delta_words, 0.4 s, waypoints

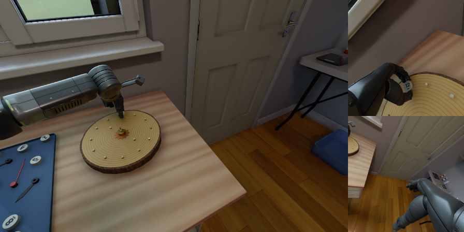R 388 101 94, 0 100 1, 5 -1 100, 96, tips 15 -12 123, 21 106 124, 4 106 125, -13 107 122, -28 104 102. L -224 412 502, 0 100 0, 39 0 -92, 30, tips 14 -25 124, 24 -69 125, 6 -69 125, -10 -43 56, -22 -41 51. Base. Head 3 29. Camera 463, -1 66 76, 100 1 0

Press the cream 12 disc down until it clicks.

R right 0 L left 1 up 14 away 1 close 18t502490500i499509500m500508500r500502510l501502509 B500500500 E500500
